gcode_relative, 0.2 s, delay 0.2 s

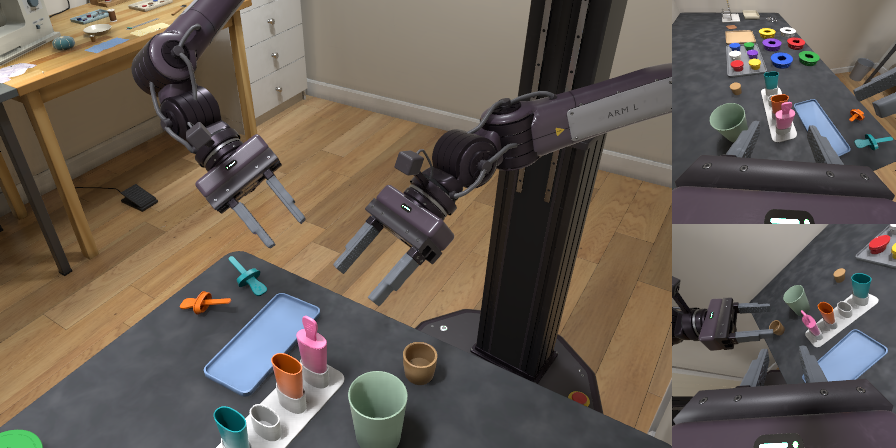R 495 -130 186, 1 81 -58, 84 -33 -44, 43. L 481 -4 151, 80 -21 -56, -26 -97 0, 68. Camera 920 367 660, -59 -55 -59, -65 75 -5

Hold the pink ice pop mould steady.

T1 G91 G1 X21.7 Y16.0 Z-9.4 A-2.3 B-8.3 C8.7 S38.1
T2 G91 G1 X3.8 Y-5.3 Z-14.8 A0.1 B0.8 C1.3 S68.0
